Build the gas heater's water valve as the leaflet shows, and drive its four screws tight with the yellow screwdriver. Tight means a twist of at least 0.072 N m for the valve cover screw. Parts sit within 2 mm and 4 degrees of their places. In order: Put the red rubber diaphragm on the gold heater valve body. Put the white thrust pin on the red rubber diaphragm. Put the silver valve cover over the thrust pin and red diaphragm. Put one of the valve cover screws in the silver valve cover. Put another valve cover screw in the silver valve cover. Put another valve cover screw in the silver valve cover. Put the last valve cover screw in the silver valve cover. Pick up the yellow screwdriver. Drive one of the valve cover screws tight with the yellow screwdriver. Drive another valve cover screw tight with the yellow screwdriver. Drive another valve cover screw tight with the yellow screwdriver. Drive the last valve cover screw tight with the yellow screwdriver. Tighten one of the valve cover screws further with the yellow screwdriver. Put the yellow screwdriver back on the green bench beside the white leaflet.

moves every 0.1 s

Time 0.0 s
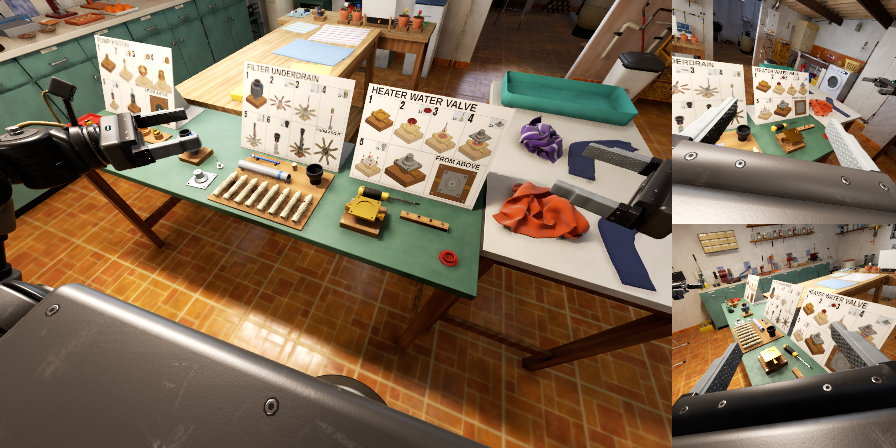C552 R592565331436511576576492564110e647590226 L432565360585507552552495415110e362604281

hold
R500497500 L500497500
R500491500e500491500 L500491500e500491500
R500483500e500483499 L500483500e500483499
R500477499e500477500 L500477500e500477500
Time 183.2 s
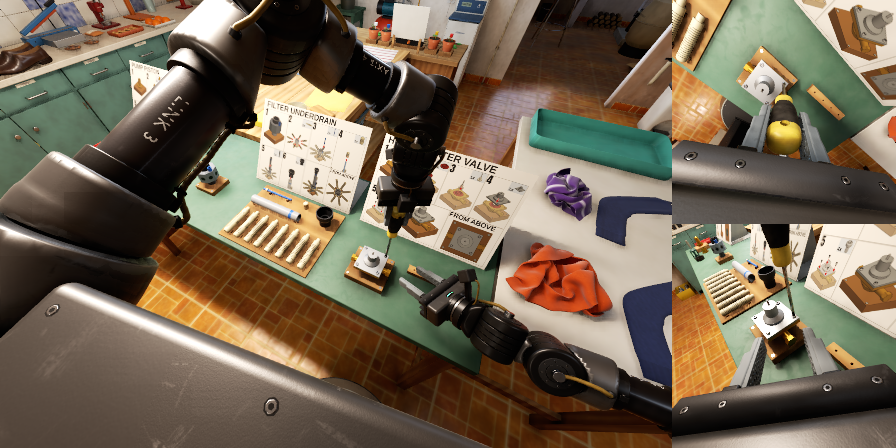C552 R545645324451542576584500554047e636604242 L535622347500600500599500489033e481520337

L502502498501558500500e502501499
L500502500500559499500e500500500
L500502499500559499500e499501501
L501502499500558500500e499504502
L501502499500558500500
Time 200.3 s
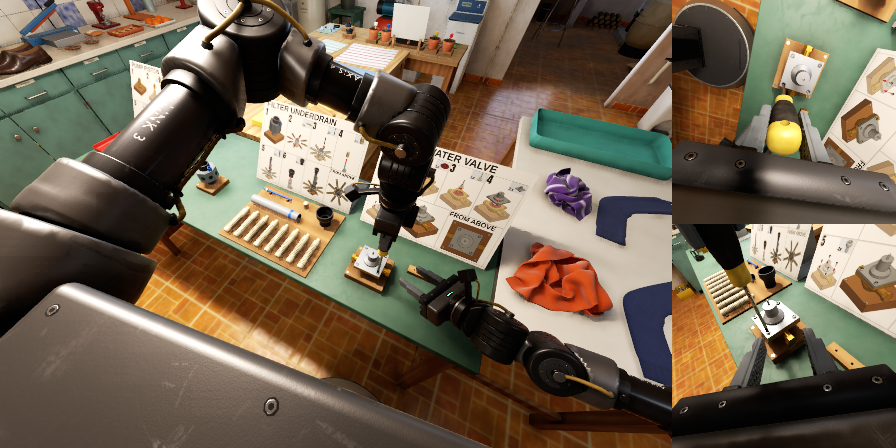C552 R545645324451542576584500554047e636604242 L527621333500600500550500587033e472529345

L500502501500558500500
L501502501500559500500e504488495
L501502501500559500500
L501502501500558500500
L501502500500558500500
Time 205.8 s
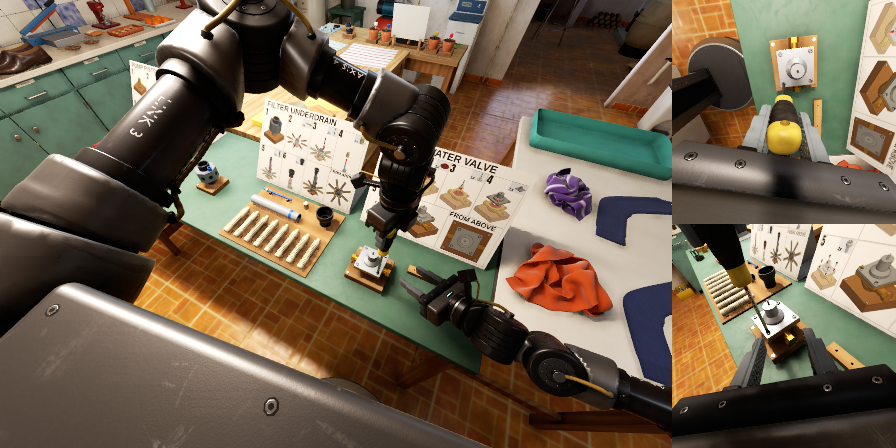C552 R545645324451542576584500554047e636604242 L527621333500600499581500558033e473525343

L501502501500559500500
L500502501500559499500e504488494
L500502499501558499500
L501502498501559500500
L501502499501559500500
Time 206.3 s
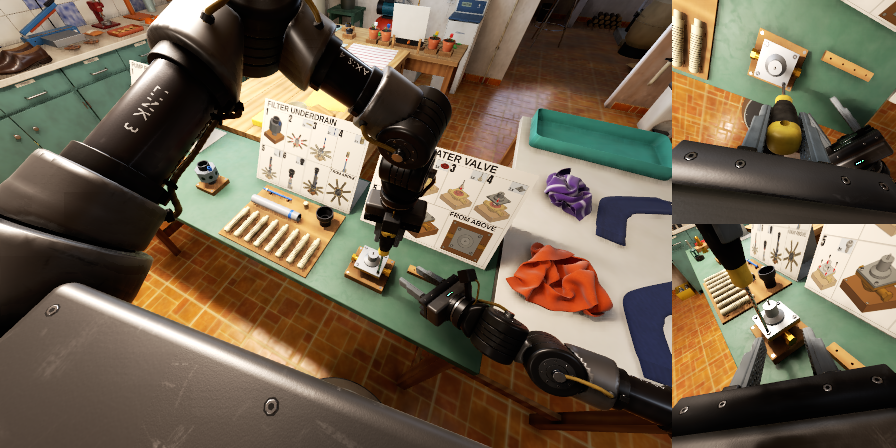C552 R545645324451542576584500554047e636604242 L528621333500600500590500457033e475519340

L500502500500559500500
L500502500500559500500e508488491
L500502500500558500500
L500502498501558500500
L500502498501559500500e506495494
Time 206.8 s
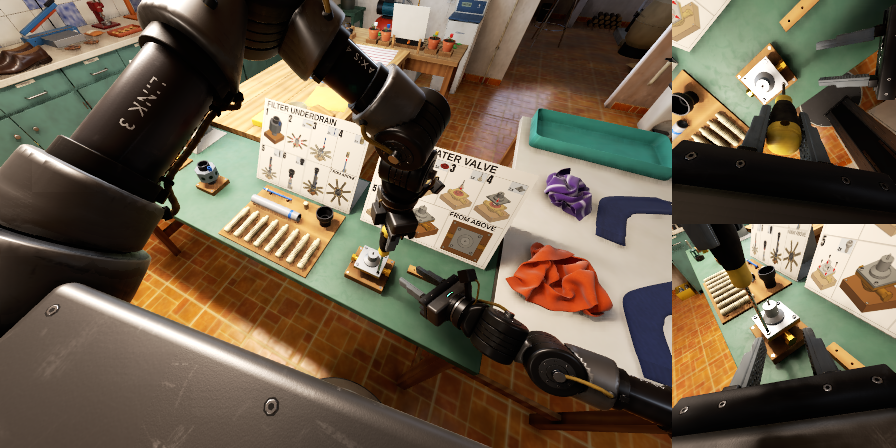C552 R545645324451542576584500554047e636604242 L528621333501600500505500400033e478513336

L499502498501559500500e504498497
L499502500500559500500
L499502500500559500500e501501500
L499502500500559500500e501502500
L499502499501559500500e502500499
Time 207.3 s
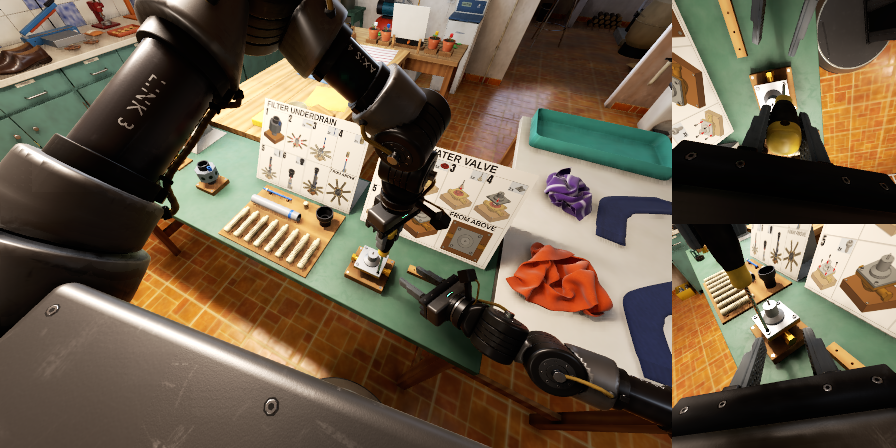C552 R545645324451542576584500554047e636604242 L528621332501600499414500448033e479512335

L499502499501554500500e500503502
L499502501500534500500
L499502501500513500500
hold
hold
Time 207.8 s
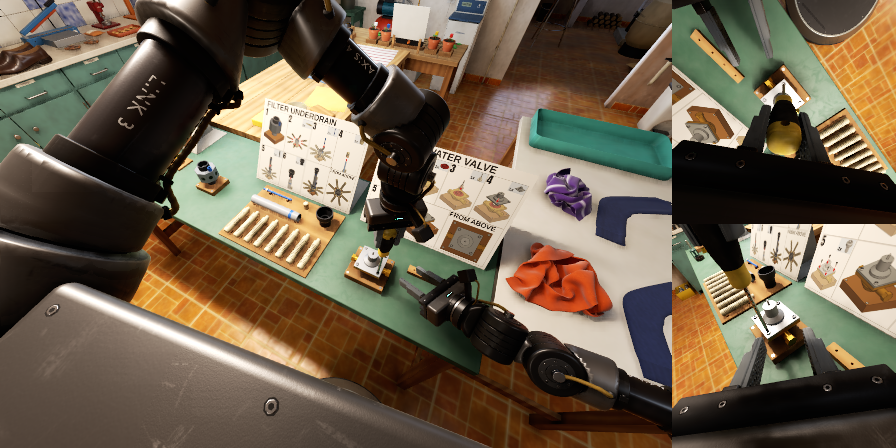C552 R545645324451542576584500554047e636604242 L528622332501600500401501487033e478512335

L500498501500496500500
L501494501500489501500
L502494501500470501500
L501497500500451500500
L500500500500442500500
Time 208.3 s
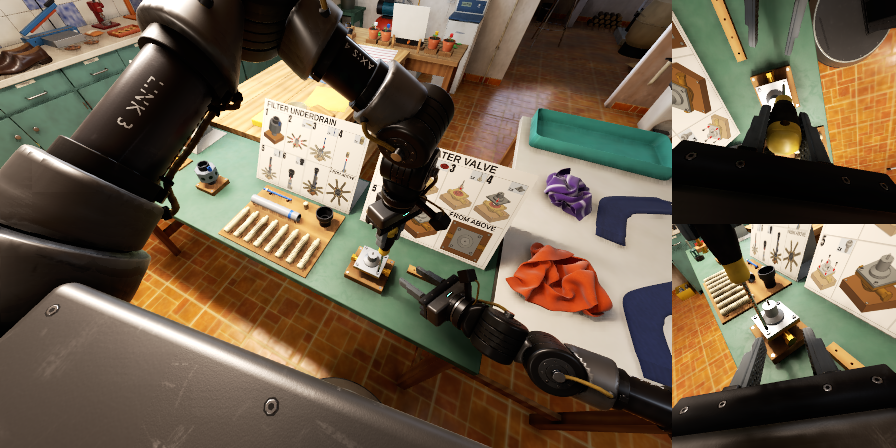C552 R545645324451542576584500554047e635604242 L528620332500600500421500438033e477514337

L500500501500440500500
L500500501500439500500
L500500501500440500500
L500500501500440500500e497510505
L499500501500439500500
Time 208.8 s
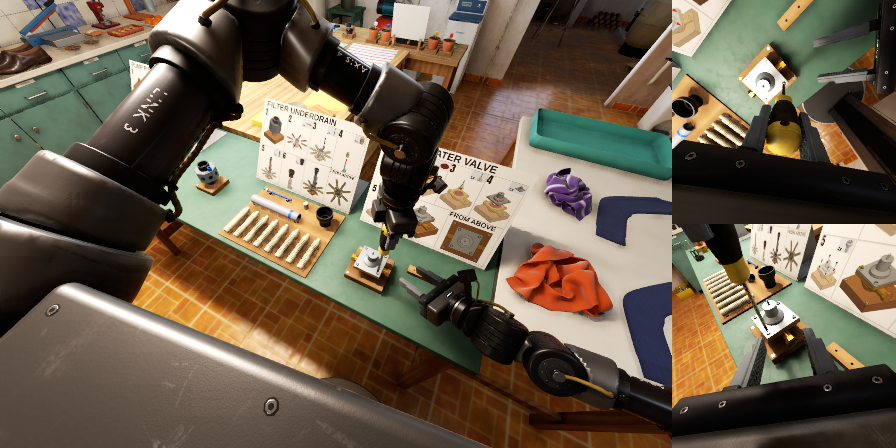C552 R545645324451542576584500554047e636604242 L528620333500600500522500402033e474520341

L499500501500439500500
L499500500500440500500
L499500500500440500500
L499500500500439500500e498511504
L500499500500439501500
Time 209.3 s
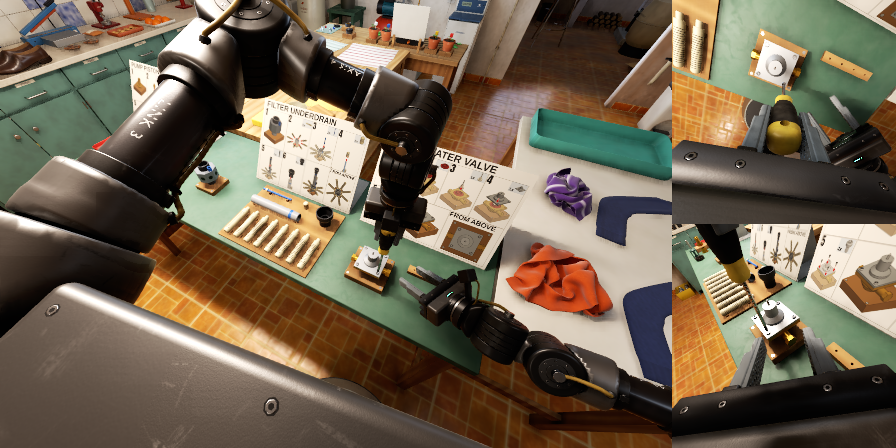C552 R545645324451542576584500554047e636604242 L528620333500600500597500478033e472527344

L500500499500439501500e500503501
L499500499500440500500e499499500
L498500499500440500500
L498499499500440500500e499498500
L499500499500440500500e499497500
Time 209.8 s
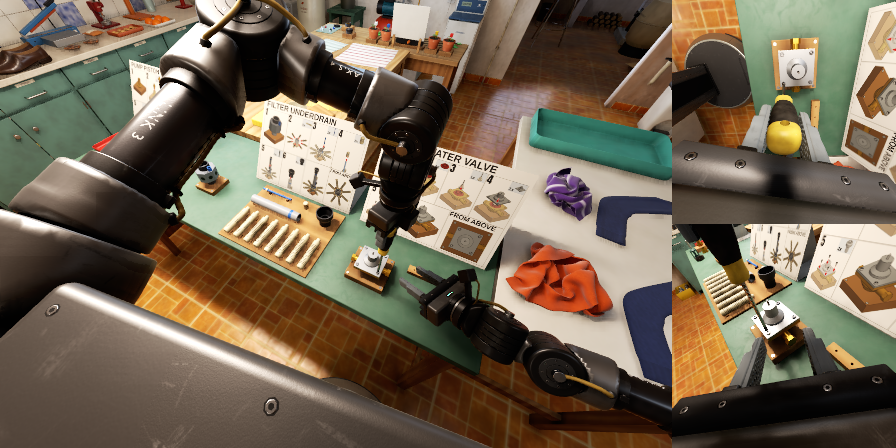C552 R545645324451542576584500554047e636604242 L527620333500600500563500578033e472528344

L500499498500440500500e500496499
L499500499499442500500e499499500
L499500500499453500500
L500502499500468500500
L500504499
